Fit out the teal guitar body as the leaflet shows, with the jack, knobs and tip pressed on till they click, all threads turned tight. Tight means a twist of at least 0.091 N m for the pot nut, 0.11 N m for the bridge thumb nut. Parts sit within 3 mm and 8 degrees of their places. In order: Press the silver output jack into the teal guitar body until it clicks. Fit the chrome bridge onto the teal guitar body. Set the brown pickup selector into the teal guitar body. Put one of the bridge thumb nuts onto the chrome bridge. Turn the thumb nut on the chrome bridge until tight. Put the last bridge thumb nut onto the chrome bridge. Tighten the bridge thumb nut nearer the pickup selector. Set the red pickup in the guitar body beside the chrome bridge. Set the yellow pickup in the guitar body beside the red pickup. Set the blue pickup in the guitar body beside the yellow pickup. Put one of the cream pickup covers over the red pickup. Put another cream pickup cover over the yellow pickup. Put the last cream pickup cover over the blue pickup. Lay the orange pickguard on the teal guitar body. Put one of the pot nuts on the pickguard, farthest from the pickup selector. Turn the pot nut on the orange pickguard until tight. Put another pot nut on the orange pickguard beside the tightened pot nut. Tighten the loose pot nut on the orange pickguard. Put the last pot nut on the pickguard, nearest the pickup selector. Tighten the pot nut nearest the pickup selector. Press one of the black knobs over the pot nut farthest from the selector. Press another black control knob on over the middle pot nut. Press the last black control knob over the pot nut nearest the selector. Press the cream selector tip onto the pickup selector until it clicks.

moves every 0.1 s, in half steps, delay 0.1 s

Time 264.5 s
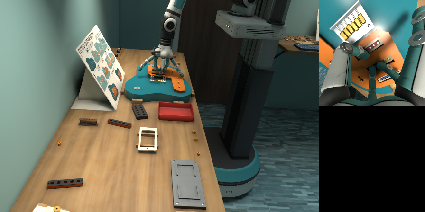C529 R511634583492599488497511599027t500476635i611464630m511517631r490517631l388464630e557481613

R502498504503500501500
hold
R502498499
hold
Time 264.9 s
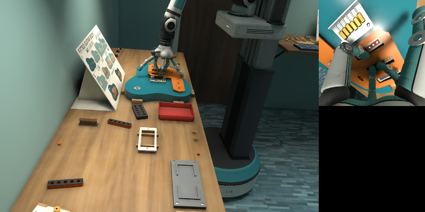C529 R511634584491599490497510599027t500476635i611464630m511517631r490517631l388464630e557481613

R503498501
R502498504
hold
R499498503
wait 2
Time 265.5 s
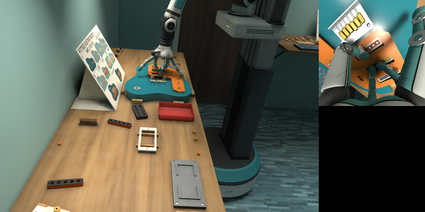C529 R510635583491599490497510599027t500476635i611464630m511517631r490517631l388464630e557482613

hold
Rt500509494m498493496r502493496l501500501
Rt500499500m500499500r500499500l500501500
Rm500501500r500501500l500500499
Rt500499500m501501500r499501500
Rt500499499m502502500r498502500l498499498
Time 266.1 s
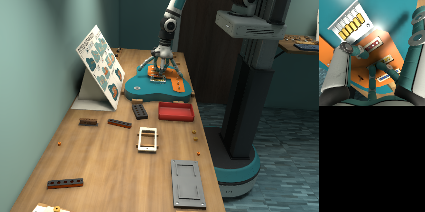C529 R510634583491599490497510599028t500475635i611464630m511517631r490517631l391465633e557482613

Rt500498499i501500500m503504501r496504501
Rm503503501
Rt500500499i501500500r497503501l496498496
hold
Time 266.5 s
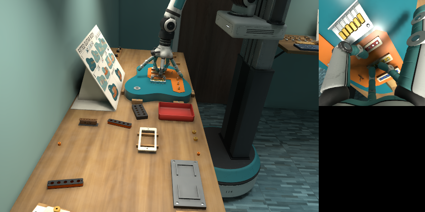C529 R510634583492599490497510599035t500473633i613463629m514520632r486520632l389464631e557482613

Rm501501500
hold
Rr498501501
R501496502
R501494502
R501492502
Rr501500500
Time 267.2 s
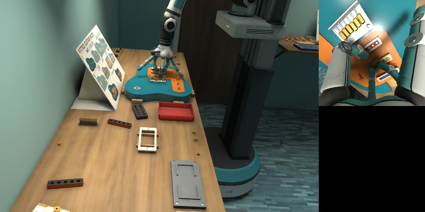C529 R510634583492599490497510599037t500474633i613464629m515521632r484521633l389464630e557481613

Rr501500500
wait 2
Rt500497500m502503500r498502500
hold
Rr498502500
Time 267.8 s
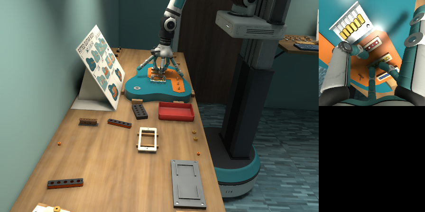C529 R510634583492599490497510599038t500473633i613464629m516522632r485522633l389464630e557481613

hold
R504490503
R504474503
R501462502
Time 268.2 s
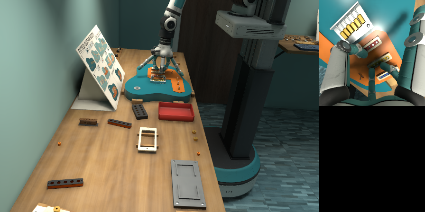C529 R510631583491599490497510599043t500471633i613464629m517524632r483524633l389464630e559479614

R501460502
R502468504
hold
hold
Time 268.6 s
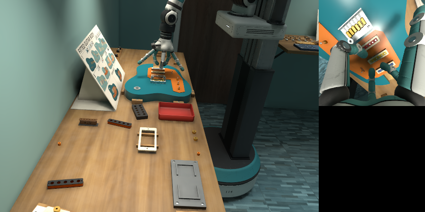C529 R510625583491599490497510599043t500471633i613464629m517524632r483524633l389464630e561476615

hold
hold
B502495500
B507484500
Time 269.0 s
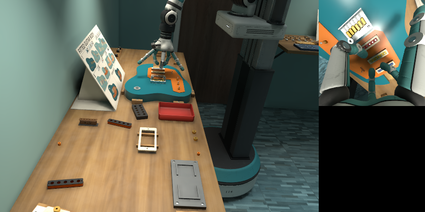C529 R510625584492599490497510599043t500471633i613464629m517524632r483524633l389464630e562476615

B513470500
R498498508 B518459499
B521455499
B519460499
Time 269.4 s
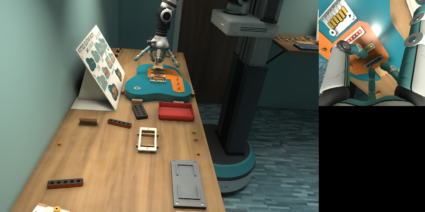C529 R501625600492599490497510599043t500471633i613464629m517524632r483524633l389464630e553475631

B514471500
B506486500
hold
hold
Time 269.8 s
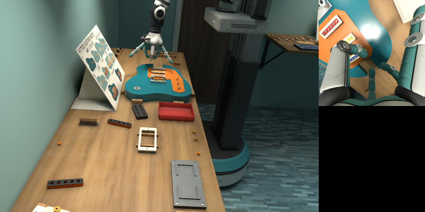C529 R497625607492599489497510599043t500471633i613464629m517524632r483524633l389464630e548476638

hold
hold
hold
hold
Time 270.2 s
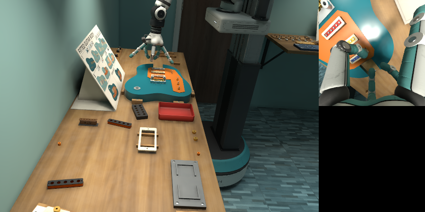C529 R497625606492599490497510599043t500471633i613464629m517524632r483524633l389464630e549476638

hold
hold
Rt500498502i499500501m501501502r499502502l499500499
Rt500486509i493502505m508511510r492511509l505502504
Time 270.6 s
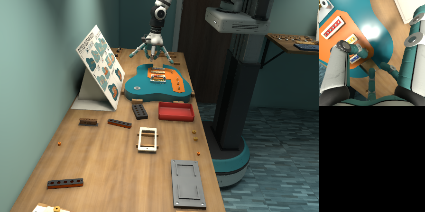C529 R497625606492599490497510599043t500471633i613464629m517524632r483524633l389464630e549476638

Rt500468515i484505512m521528516r480528516l514505511
Rt500450512i478507514m529539512r472539512l521507513
Rt500456504i480506511m525534504r475535504l518506509
Rt500472498m517523498r483524498
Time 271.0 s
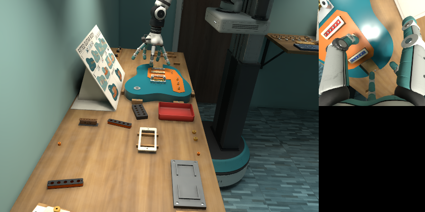C529 R497625606492599490497510599138t500422649i592470644m545561649r456561649l410471646e549476638

Ri494502503l504501500
Rt500496499
hold
hold
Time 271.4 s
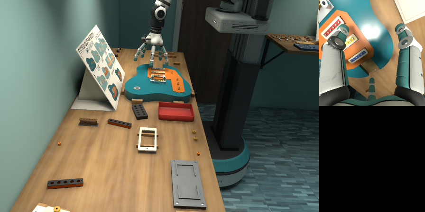C529 R497625606492599490497510599159t500410647i586472647m553572647r447573647l415472647e549476638

R497496506t500506500i497501500m498498500r502497500l503501500
R490494510t500510500i494502500m496495500r504494500l507502500
R484492513500498500500t500511500i491503500m495493500r505492500l509503500
R479492516500494500500t500509500i490503500m494492500r506492500l510503500
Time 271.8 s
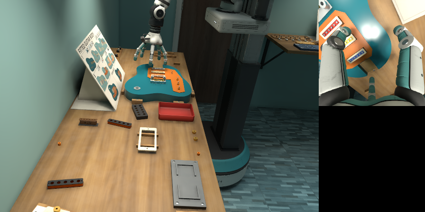C529 R495625607492599490497510599148t500420647i579474647m549567647r451567647l421474647e548476639

R472490520503488501500t500506500i490503500m494492500r506492500l510503500
R466488521503484501500t500505500i490503500m494492500r506492500l510503500
R459488525503478501500t500504500i490504500m494492500r506491500l510503500
R454488528504472503500t500505500i490504500m494492500r506491500l510504500
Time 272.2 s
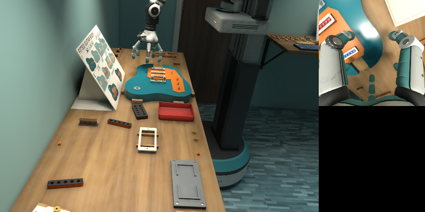C529 R488623612493599490485508598127t500427647i567478647m541557647r459557647l434478647e545477642

R452490529505468502500t500506500i490504500m494492500r506491500l511504500
R449492528505464502500t500507500i489503500m494491500r506491500l511504500
R449494528505462502500t500508500i489503500m494491500r507491500l511503500
R449494528505460502500t500508500i489503500m493491500r507491500l511503500
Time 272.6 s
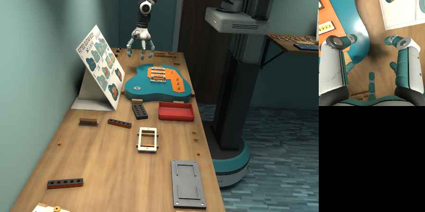C529 R476621617494600492460504591104t500436647i554482647m534547647r466546647l447483647e541480645

R452494529504460500500t500509500i489504500m493491500r507491500l511504500
R451494527504460500500t500509500i489504500m493491500r507491500l511504500
R453496526505460502500t500509500i489504500m493491500r507491500l511504500
R452496524505460502500t500509500i489504500m493490500r507490500l511504500
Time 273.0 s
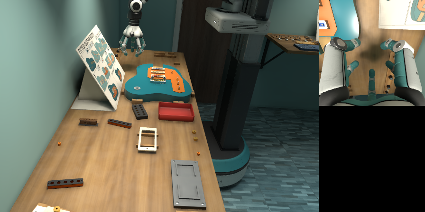C529 R467621622496600494437502578082t500446647i543486647m527538647r473537647l458487647e538484647

R452498524504460500500t500510500i489503500m493490500r507490500l511504500
R452498524504460500500t500511499i489503499m493490499r507490499l511503499
R453500526504458500500t500511499i489504499m493491499r507490499l512503499
R451500527503460501500t500511500i488504500m493491500r507491500l512503500
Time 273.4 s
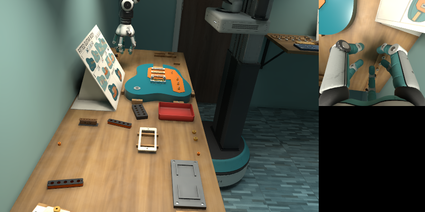C529 R455621627498600497415500552051t500460647i528491647m518525647r483524647l473491646e531491649

R448504526503460501500t500511500i493502500m494492500r503496500l504501500
R448506526504462498500t500511500i495501500m497496500r503496500l504502500
R453512526504466498500t500511500i497501500m498496500r502497500l503501500
R456518524502470499500t500504499i498501499m499498499r501498499l502501499
